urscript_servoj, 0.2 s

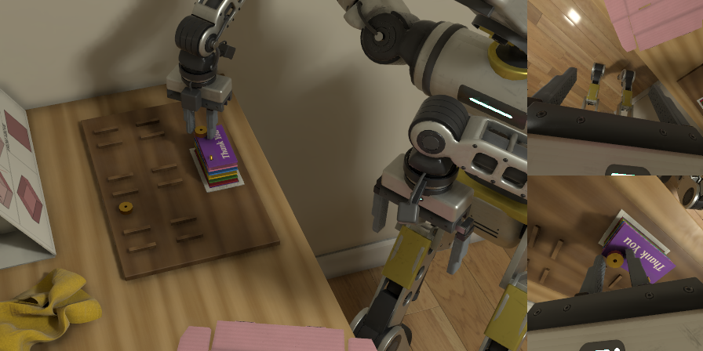R joints 30 119 -54 117 -75 62 166, 253 -495 84, 0 0 -100, -30 95 0, 33. L joints 112 22 -85 95 -68 101 -105, 401 49 268, 0 0 -100, 0 -100 0, 110. Torso joints 352. Base. Camera 1176 400 1159, -57 -46 -68, -63 77 1
servoj([0.5186, 2.0769, -0.9359, 2.0440, -1.3058, 1.0748, 2.8959]) # right
rq_move(179) # right
servoj([1.9553, 0.3886, -1.4819, 1.6504, -1.1913, 1.7670, -1.8243]) # left
rq_move(0) # left
set_torso([0.352])
set_base([0.000, 0.000, 0.0000])

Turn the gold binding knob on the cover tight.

servoj([0.5569, 2.0649, -0.9527, 2.0442, -1.3205, 1.0996, 2.6566]) # right
servoj([1.9565, 0.3884, -1.4811, 1.6489, -1.1901, 1.7685, -1.8249]) # left
set_torso([0.351])
set_base([0.000, 0.000, 0.0002])
